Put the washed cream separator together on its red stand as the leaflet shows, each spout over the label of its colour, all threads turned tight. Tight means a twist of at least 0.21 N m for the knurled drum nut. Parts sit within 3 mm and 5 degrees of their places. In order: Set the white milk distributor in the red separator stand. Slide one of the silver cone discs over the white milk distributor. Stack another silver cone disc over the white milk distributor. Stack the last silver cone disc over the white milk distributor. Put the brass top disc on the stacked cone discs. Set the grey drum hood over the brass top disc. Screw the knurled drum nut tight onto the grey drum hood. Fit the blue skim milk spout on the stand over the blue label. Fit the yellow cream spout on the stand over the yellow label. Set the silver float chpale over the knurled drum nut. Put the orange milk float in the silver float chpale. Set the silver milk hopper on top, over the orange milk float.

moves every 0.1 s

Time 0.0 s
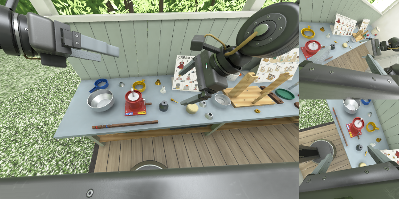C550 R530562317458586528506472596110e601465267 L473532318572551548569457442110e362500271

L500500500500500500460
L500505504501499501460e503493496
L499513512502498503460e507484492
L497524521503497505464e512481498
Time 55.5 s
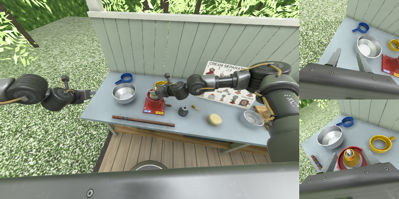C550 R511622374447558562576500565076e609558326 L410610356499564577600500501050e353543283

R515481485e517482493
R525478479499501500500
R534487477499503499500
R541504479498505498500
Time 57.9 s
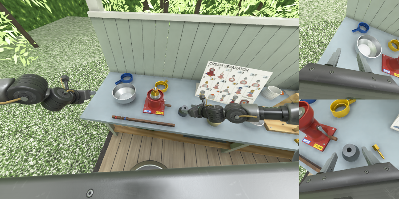C551 R568650353469571563590500544076e644567292 L410610356499564577600500501050e353543282

R493515513
R496508507
hold
hold
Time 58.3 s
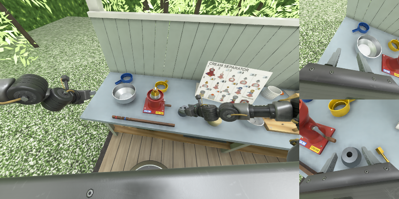C550 R566654357469571563590500544076e640569297 L410610356499564577600500501050e353543283

hold
R501500500500500500460
R500500500500500500460
R500500500500500500460
R500500500500500500460
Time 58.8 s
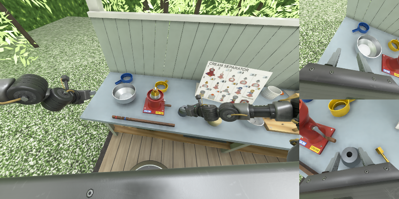C550 R566654357469571563590500544049e640569296 L410610356499564577600500501050e353543283

R500500500500500500460
R500500500500500500490
R500494500500500500490
R499483500500500500490
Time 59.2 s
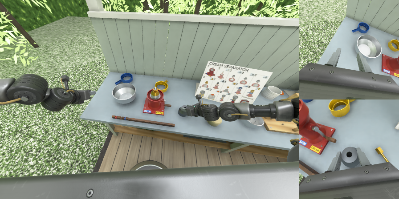C550 R566652357469571563590500544046e640569296 L410610356499564577600500501050e353543283

R495468501501499500500
R489456501501498500500
R483448502500496500500e498467509
R479448503500495500500e492464514
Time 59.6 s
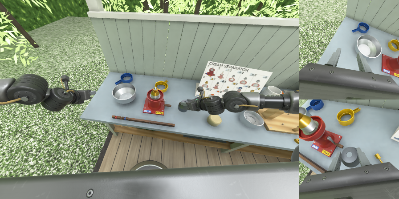C550 R561634358467570563588500547046e642559297 L410610356499564577600500501050e353543283

R475448504500495500500
R474449504499495500500
R473448505500494500500
R470451504500494499500
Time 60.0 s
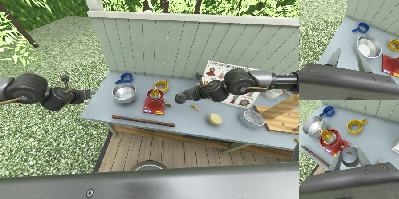C550 R550612360462571560584500554046e637544304 L410609356499564577600500501050e353542283

R465455505500494499500
R460460506500494500500e469464523
R454467507500494500500e464468525
R450475508500494500500e459474526
